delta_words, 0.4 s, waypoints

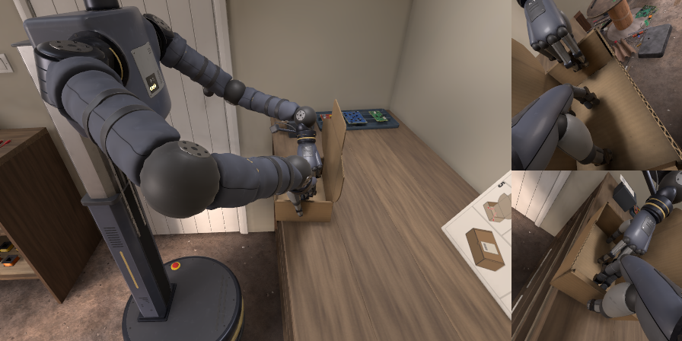R 94 533 606, 14 99 -1, 15 -1 99, 17, tips 12 33 126, 21 65 127, 3 65 125, -10 42 58, -22 40 53. L 127 562 755, 2 100 -1, 4 1 100, 76, tips 10 -3 124, 24 -93 125, 6 -94 125, -10 -41 65, -21 -39 58. Base. Camera 1439, -3 55 83, 100 5 0

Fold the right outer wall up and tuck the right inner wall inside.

R right 4 down 3 near 2 tipaway 1 close 16t501522492i501496498m501491496r500500501l500500500 L left 4 down 18 away 7 tipnear 1 tipleft 1 close 6t504496501i500505500m501507500r500500499l500500499 B500500500
